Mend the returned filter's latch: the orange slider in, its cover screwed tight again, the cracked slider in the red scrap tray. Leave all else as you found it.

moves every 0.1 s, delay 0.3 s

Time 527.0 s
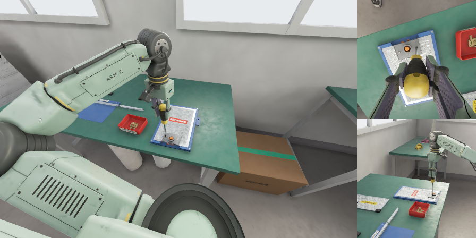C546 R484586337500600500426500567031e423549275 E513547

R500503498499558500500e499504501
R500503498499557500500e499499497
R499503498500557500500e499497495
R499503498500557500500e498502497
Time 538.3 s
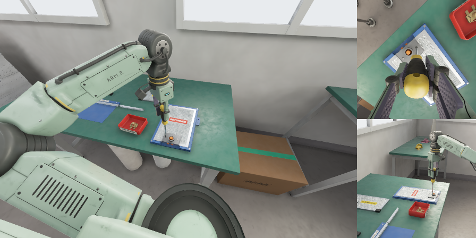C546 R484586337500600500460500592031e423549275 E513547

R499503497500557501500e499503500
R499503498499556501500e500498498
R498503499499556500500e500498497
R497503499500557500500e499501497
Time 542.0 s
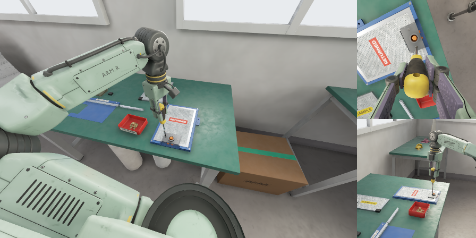C546 R482585337500600500457500410031e424542270 E513547

hold
hold
hold
R500501500
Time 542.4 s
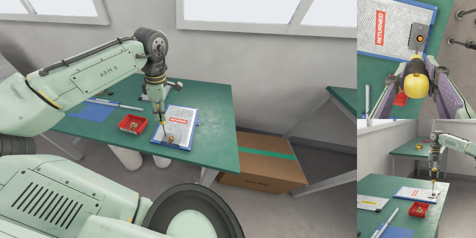C546 R482585336500600500496500400031e424541269 E513547

R500504500
R500506501500504500500
R500504502500523500500
R500503502500544500500
R501503502500555500500e496520512
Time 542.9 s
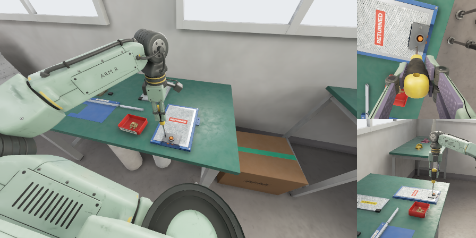C546 R482586337500600500493500400031e424542270 E513547

R502503502500557500500e498510507
R502503502500558500500e500502503
R503503501500557500500e500504504
R503503500500558500500e500501501
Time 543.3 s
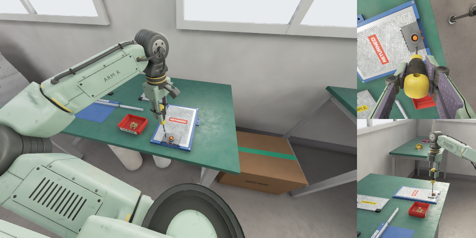C546 R482586338500600500427500431031e422549274 E513547

R503503500500557500500e501497499
R503503499500557500500e500502502
R503503499499558500500e500500501
R502503498499558500500e500504503
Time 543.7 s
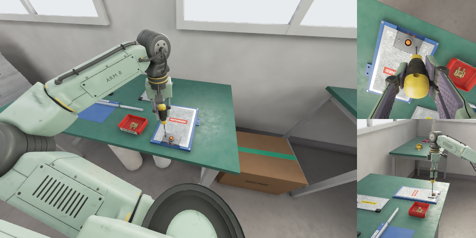C546 R483586338500600501400500509031e423548275 E513547

R502503498500555500500e499503500
R500500501500488500500e501497499
R499500502
hold
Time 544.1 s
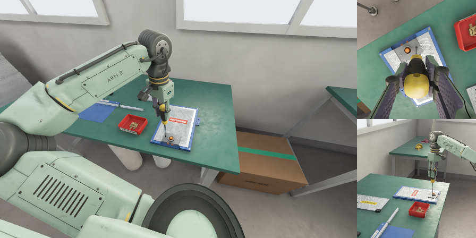C546 R484586337500600501440500580031e423549275 E513547

hold
hold
R500501500500509500500
R500503500500520500500e499501500
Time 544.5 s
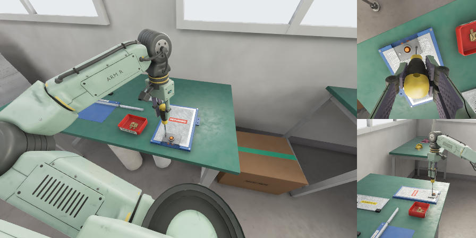C546 R484586338500600500419500559031e423548275 E513547

R501503499500524500500e501494497
R501503499501522501500
R501503499500521501500
R500503500500519500500e498508503
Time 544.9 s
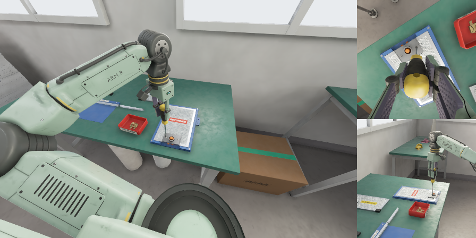C546 R484586338501600500434500575031e423548275 E513547

R500503499500512500500
hold
R500503500
hold
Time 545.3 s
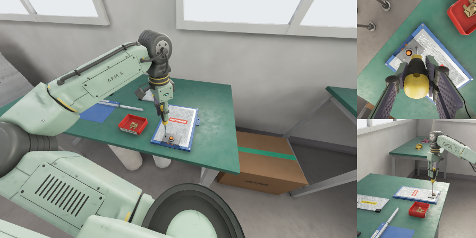C546 R484586337500600500452500588031e422550276 E513547

R500503500500502500500
R500503500500498500500
R500503500500494500500
R500503500500495500500
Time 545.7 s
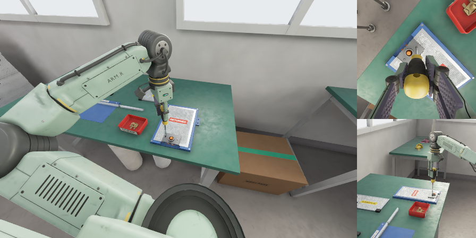C546 R484586337500600500452500588031e422550276 E513547

R500503500500498500500
hold
hold
R500490500
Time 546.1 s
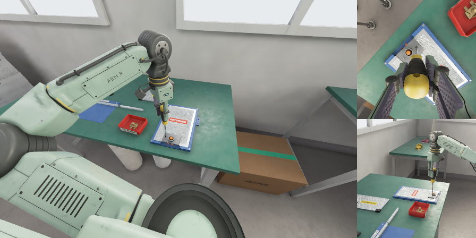C546 R484586337500600501447500585031e422550275 E513547

R503478503
R516475515500503498500e514485519
R531480529500507496500e520488534
R540491539500509494500e524496544
R544501542501509493500e525504545
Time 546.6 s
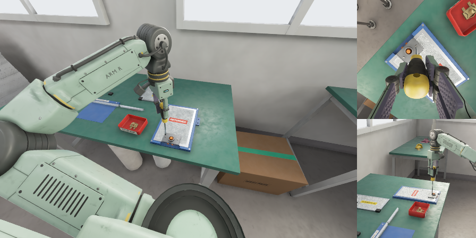C546 R485580339501600500447500585031e425546279 E513547

R545504543502509492500e527508544
R545504544502510493500e530509542
R544505543502510493500e532509539
R546505544502509492500e535510538
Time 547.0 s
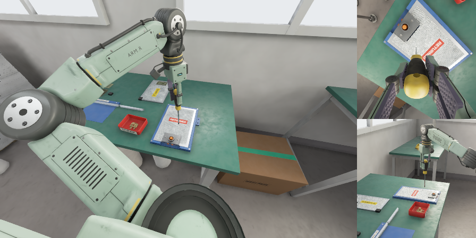C546 R503577355510599499459505591031e437546299 E513547

R546505545503509492500e538510536
R545505544503509493500e541509532
R545505544504509493500e544510530
R545505544504509492500e547511528
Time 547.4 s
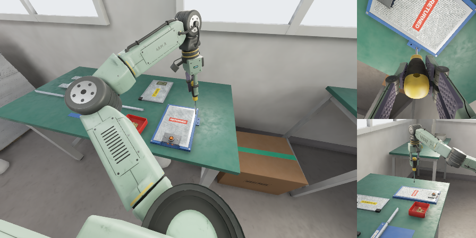C546 R523579374521598498473507596031e453550316 E513547

R544505543504509492500e550508524
R544505543504509493500
R540505539504508494500
R536505535504507494500
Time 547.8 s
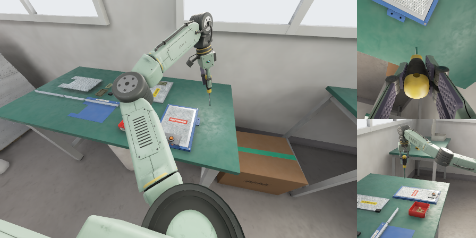C546 R543581393531595498488506599031e475554328 E513547

R530509530504505495504
R521518522503503496500
R512524514502502498500
R504526507
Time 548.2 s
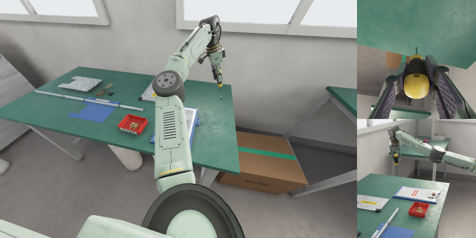C546 R560583409540592497501503600031e502556333 E513547

R500520502501500500500
R497513500
R494508500500500502500
R488508501500500504500
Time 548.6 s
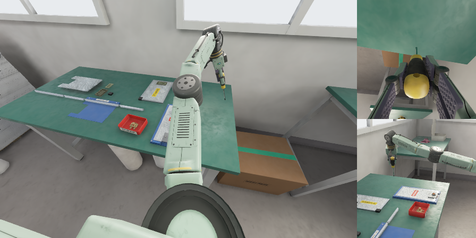C546 R564593414542591498503501600031e505561335 E513547

R483512501500500506500e491499499
R479515501500500508500
R479517501500500509500
R479518500500500509500
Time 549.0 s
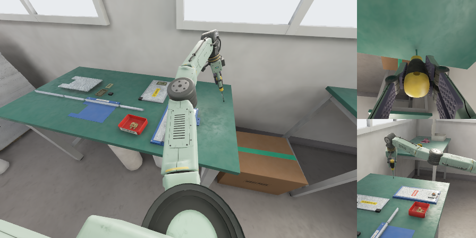C546 R561596415539592499503500600031e501562335 E513547

R480519500500500508500
R481521501500500508500
R482522501501500509500
R484522501501500509500
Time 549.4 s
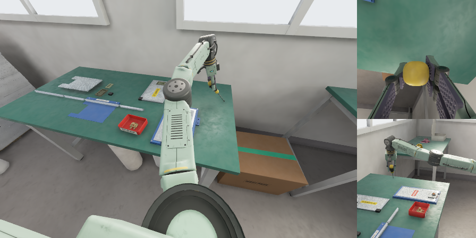C546 R552604415528596499503500600031e497564335 E513547

R486522501500500509500
R489523500500500508500
R491523500500500508500e501504500
R493521500500500507500
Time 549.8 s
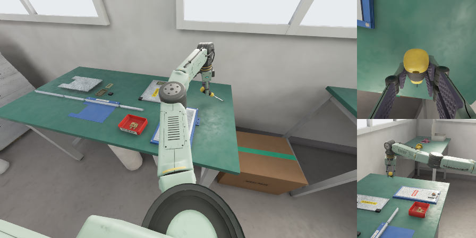C546 R545612415518598500503499600031e495566335 E513547

R495518500500500506500
R496517500501500506500
R498512500501500505500
R499507500500500503500
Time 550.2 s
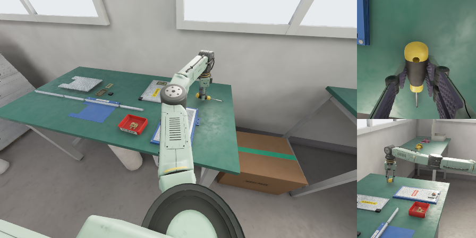C546 R540623415506600500503500600031e496570336 E513547

R499504500
hold
hold
R500500500500500501515
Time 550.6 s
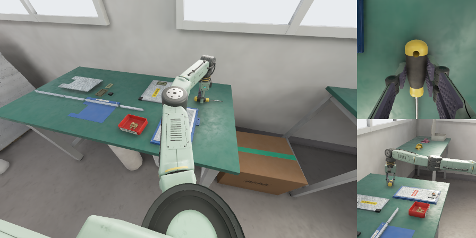C546 R540628415501600500503500600031e496571336 E513547

hold
hold
hold
hold
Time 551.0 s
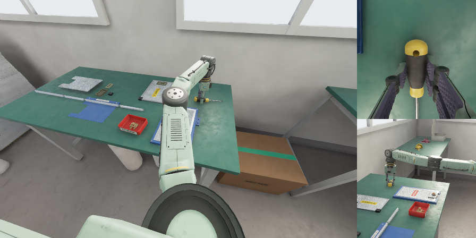C546 R540628415500600500503500600033e497571336 E513547

hold
hold
hold
R500490500
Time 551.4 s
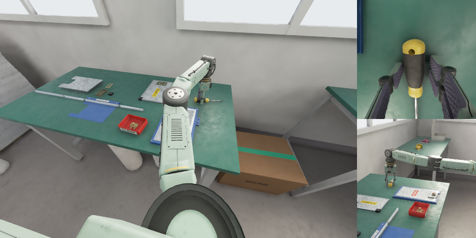C546 R540628415500600500503500600046e497571336 E513547

R500479500500500500524
R499470498
R498465495
R497459486e486475495
R496459478
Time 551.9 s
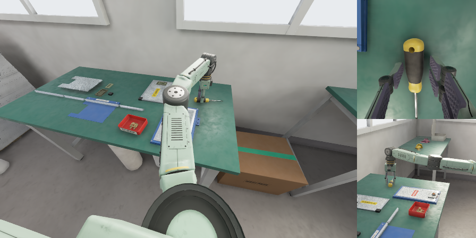C546 R540623415500600500503500600047e497569336 E513547

R495467479
R497478485
R499490492
hold
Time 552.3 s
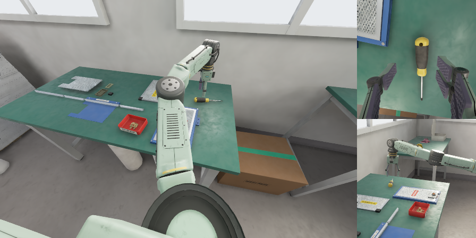C546 R538606410500600501503499600070e491559334 E513547

hold
hold
hold
hold
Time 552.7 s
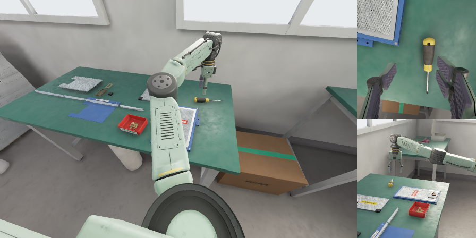C546 R537600406500600501503499600070e487556332 E513547

hold
hold
hold
hold
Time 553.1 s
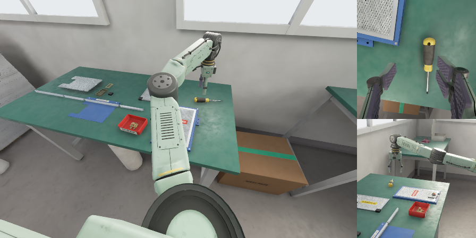C546 R537600406500600500503500600070e487557332 E513547

hold
hold
hold
hold
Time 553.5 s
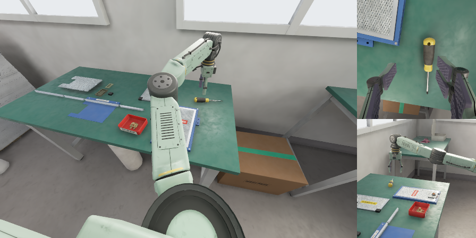C546 R537600406500600500503500600070e487557332 E513547

done
